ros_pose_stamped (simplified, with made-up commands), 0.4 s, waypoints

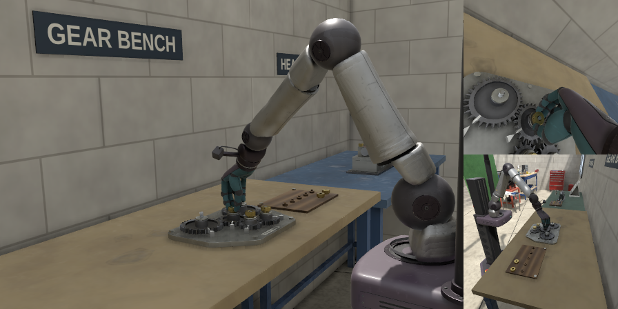R 590 -76 913, 0 0 -100, 92 -40 0, 19, tips 14 30 124, 21 65 125, 4 64 125, -12 61 121, -27 63 109. Base. Camera -191 924 1241, 61 -78 -14, -79 -61 -3
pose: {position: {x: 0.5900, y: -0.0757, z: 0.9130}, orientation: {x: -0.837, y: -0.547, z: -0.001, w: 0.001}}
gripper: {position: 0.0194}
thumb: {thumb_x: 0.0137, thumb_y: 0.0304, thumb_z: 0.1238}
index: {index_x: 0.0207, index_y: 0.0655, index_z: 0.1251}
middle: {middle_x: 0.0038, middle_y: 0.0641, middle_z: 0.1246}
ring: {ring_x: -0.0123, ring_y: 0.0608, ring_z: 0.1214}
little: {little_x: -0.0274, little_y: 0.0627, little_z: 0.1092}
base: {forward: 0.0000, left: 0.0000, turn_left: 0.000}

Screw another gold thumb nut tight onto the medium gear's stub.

pose: {position: {x: 0.5904, y: -0.0754, z: 0.9133}, orientation: {x: -0.918, y: -0.397, z: -0.001, w: 0.002}}
gripper: {position: 0.0041}
thumb: {thumb_x: 0.0194, thumb_y: 0.0619, thumb_z: 0.1099}
index: {index_x: 0.0199, index_y: 0.0466, index_z: 0.1182}
middle: {middle_x: 0.0039, middle_y: 0.0563, middle_z: 0.1218}
ring: {ring_x: -0.0123, ring_y: 0.0615, ring_z: 0.1214}
little: {little_x: -0.0276, little_y: 0.0634, little_z: 0.1092}
